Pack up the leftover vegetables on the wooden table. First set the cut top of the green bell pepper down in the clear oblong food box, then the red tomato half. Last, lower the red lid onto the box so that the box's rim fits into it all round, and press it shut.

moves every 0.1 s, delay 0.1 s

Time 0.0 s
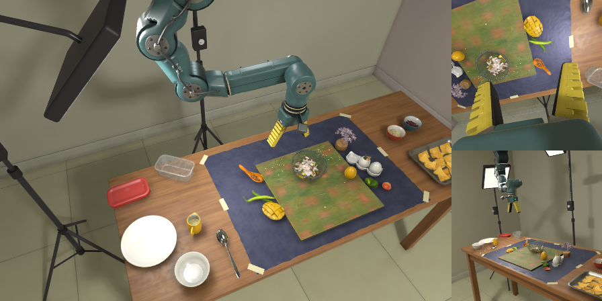C548 R550682426500600500408500461092e475628430

hold
B500497500
B500488500
B500476500
B500464500
B500455500
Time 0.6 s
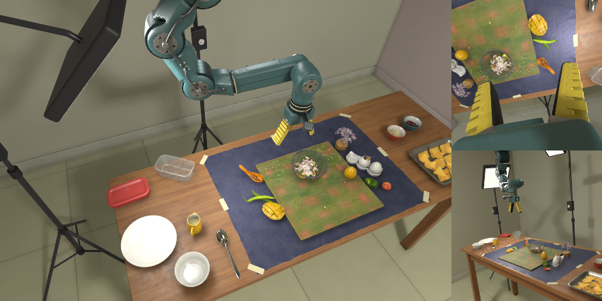C548 R556682428500600500408500461092e480628431

B500447500
B500441500
B499436500
B499435500
B500436500
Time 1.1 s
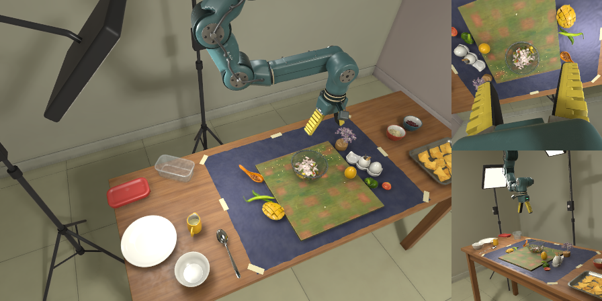C548 R585682440500600500408500461092e507628443

B500440500
B500445500
B500453500
B500462500
B500472500
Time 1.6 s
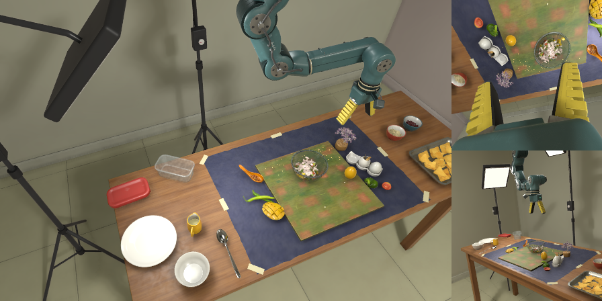C548 R611682451500600500408500461092e536628455

B500483500
hold
hold
R504501497500503500476 B500500500
R511501495500507500500
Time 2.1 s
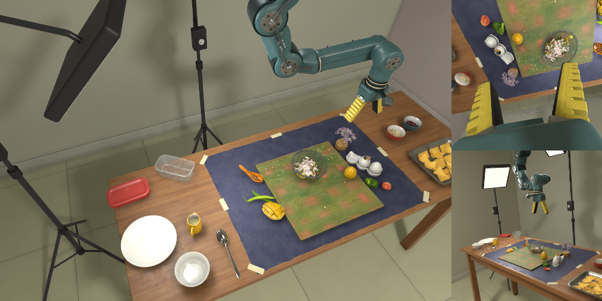C548 R619682454500600500408500462092e544628458

R520502491500513500500
R526504486500519500500
R536505481500524500500
R540506479500528500500
R538504480499526499500
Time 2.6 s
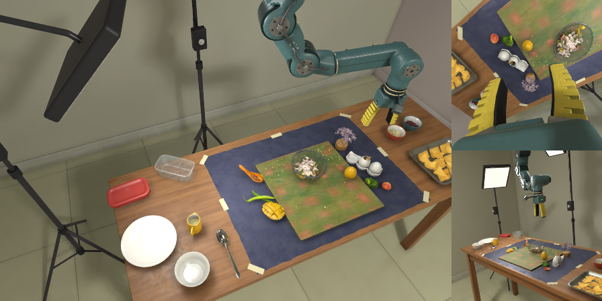C548 R633684447499600501400499495068e557628459

R531504484499522500500
R522503489499515500500
R514501493500509499500
R505501497500504499500
hold
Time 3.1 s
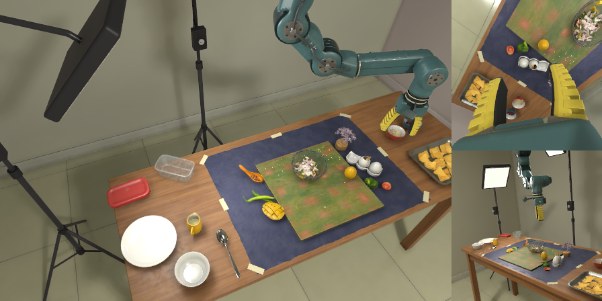C548 R646686440500600500403500525068e574627458

hold
hold
R500500500500500500500
R500503500
R500507500e500507500
R499512500e500514500
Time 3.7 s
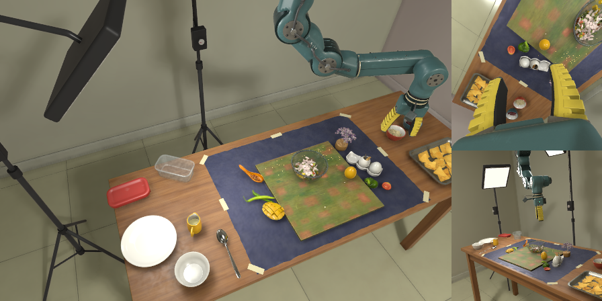C548 R646687440500600500403500526068e574627458

R499517500e500518500
R500520500e500519500
R500525500e500520500
R500524500e500520500
R500521500e500520500
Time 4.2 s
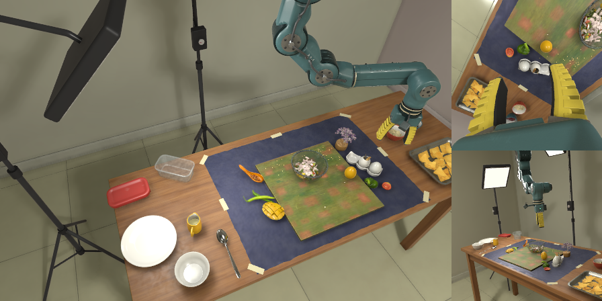C548 R646698440500600500403500526068e574636458

R501519500e500520500
R500520500e500520500
R500519500e500520500
R500519500e500520500
R500519500e500520500
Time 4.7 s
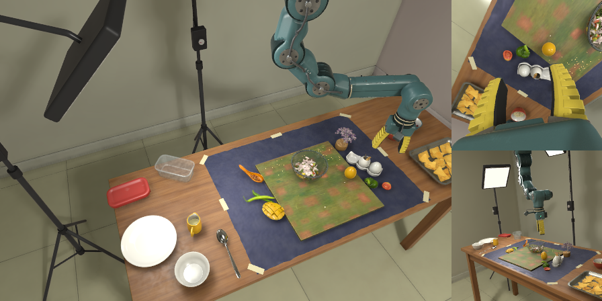C548 R646709440500600500403500526068e574647458

R500520500e500520500
R500520500e500520500
R500520500e500520500
R500519500e500520500
R500520500e500520500
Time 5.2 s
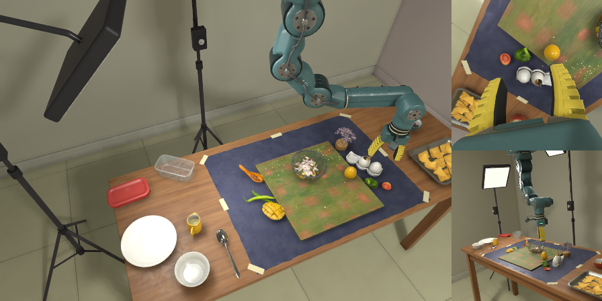C548 R646720440500600500403500526068e574658458

R500519500e500520500
R500520500e500520500
R500520500e500520500
R500519500e500520500
R500519500e500520500
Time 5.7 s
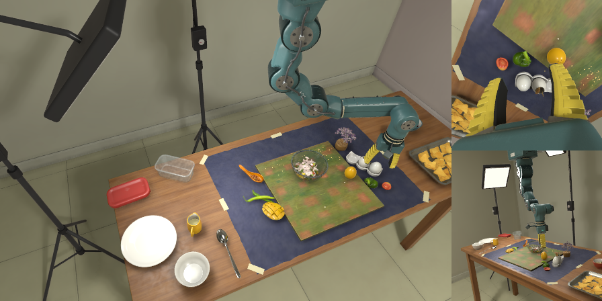C548 R646731440500600500403500526068e574669458

R500520500e500520500
R500520500e500520500
R500518500e500519500
R500514500e500518500
R500510500e500515500
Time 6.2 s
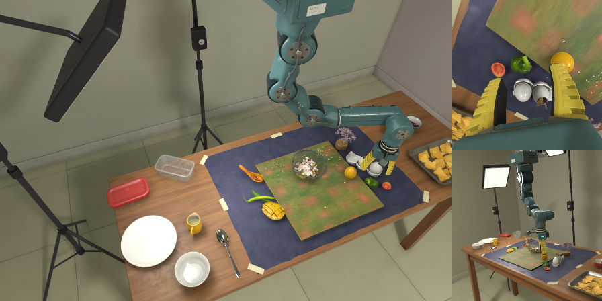C548 R646741440500600500403500526068e574680458

R500505500
hold
hold
hold
hold
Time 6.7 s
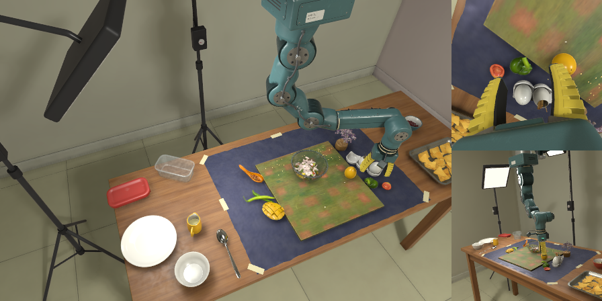C548 R646743440500600500403500526068e574684458

R500506499500501500461
R500512499
R500519499500501500500
R500525499500501500500
R500526499500501500500
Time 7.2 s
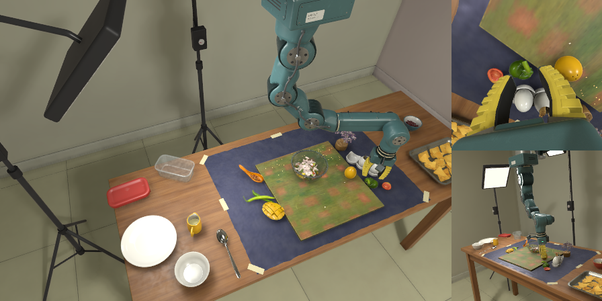C548 R646749440500600500404500527034e574684458

R500522499
R500516500
R499511500
R500506500
hold
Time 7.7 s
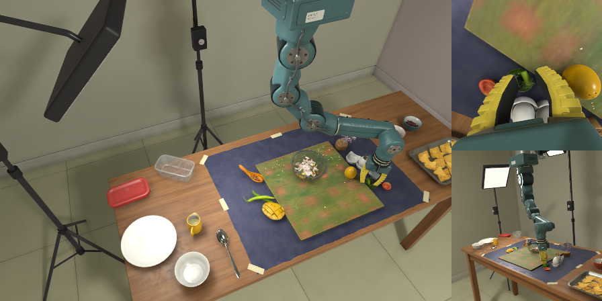C548 R646759440500600500404499528030e576685458

hold
hold
R500500500500500500476
hold
hold
hold
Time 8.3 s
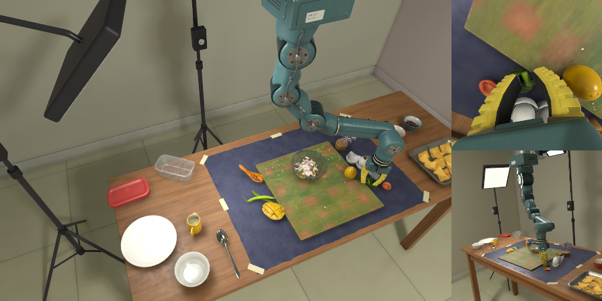C548 R646759439500600500404500528016e576685458

hold
hold
hold
hold
R500495500
R500488500
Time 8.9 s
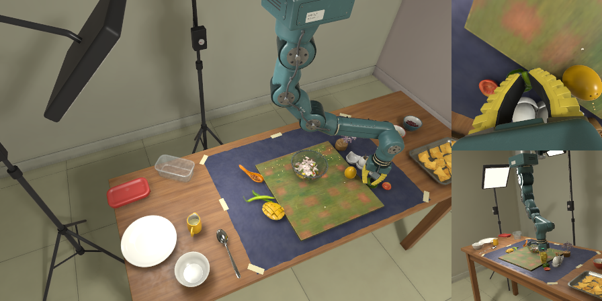C548 R646759439500600500404500528008e576685458

R500476500
R499466502
R494456506
R487452513
R475458523
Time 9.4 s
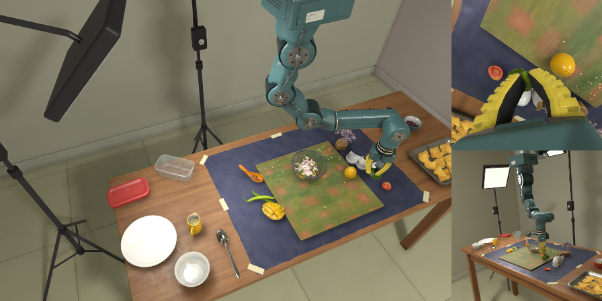C548 R645741441501600500404501528008e572684458

R465469533
R457483540
R456493542
R454499543
R454501543
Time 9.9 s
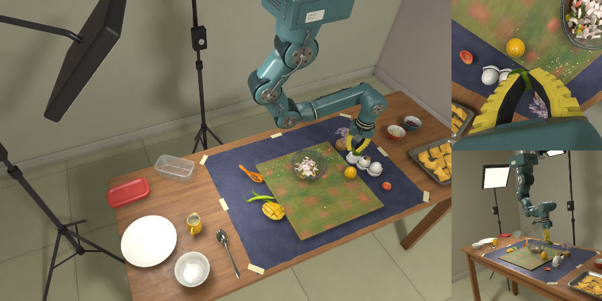C548 R624729461501600499404501528008e553684460

R454501543
R454501543
R454501543
R453501543
R453501542
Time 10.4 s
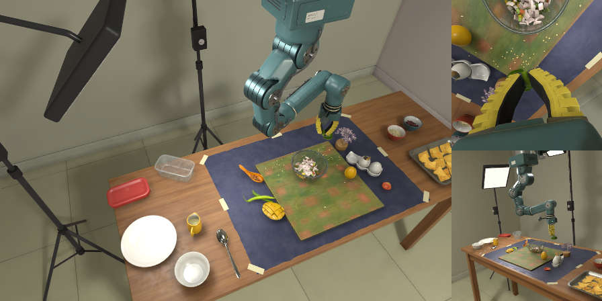C548 R599729484501600499404501528008e536681447

R452501540501501501500
R450501538
R447501536
R445501531
R443501526
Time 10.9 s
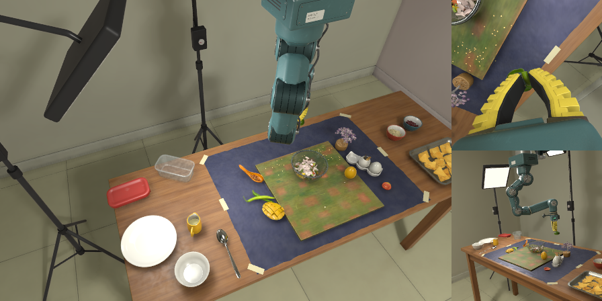C548 R572729504501600499404501528008e546679435

R440501517
R438501507
R438501494
R439502486
R441503478
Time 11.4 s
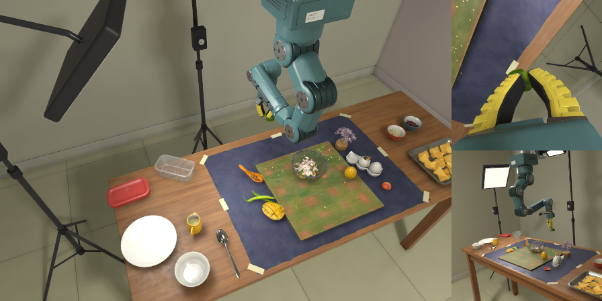C548 R540729508501600500404501528008e562680437

R442503474
R444502470
R445502468
R447503465
R448503464
